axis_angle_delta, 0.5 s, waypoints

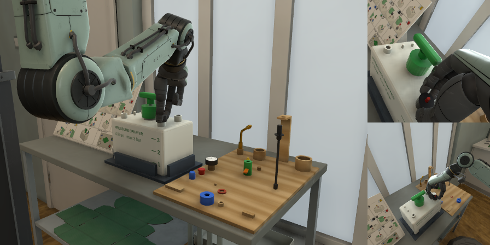R 169 431 185, -17 0 -99, 4 100 0, 26, tips 19 29 149, 31 74 151, 8 75 151, -13 48 79. Base. Camera 301 -458 385, -7 97 -24, 100 7 -1

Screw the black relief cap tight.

position: 0.0 -0.1 -0.1; rotation: -0.01 0.01 -1.00 23.8; gripper: 0.9; thumb: 0.2 1.9 -0.4; index: -0.1 -0.8 -0.4; middle: -0.1 -0.7 -0.4; ring: 0.0 0.0 -0.6
base: 0.0 0.0 0.0
